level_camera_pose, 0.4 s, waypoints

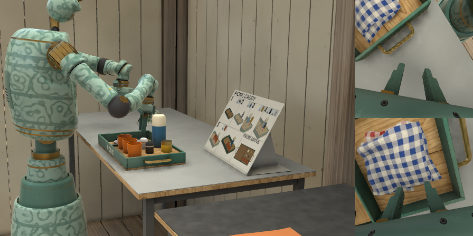R -159 476 2222, -13 99 -4, -28 0 96, 39. L -280 425 2375, -9 98 -16, -89 -1 46, 36. Base. Camera 556, 0 19 98, 100 0 0
R460619805487599496472500596039 L430606844491598484411499546036 B500500500

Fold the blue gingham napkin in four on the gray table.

R461622808488599495462500592039 L431606846490598485416499554036
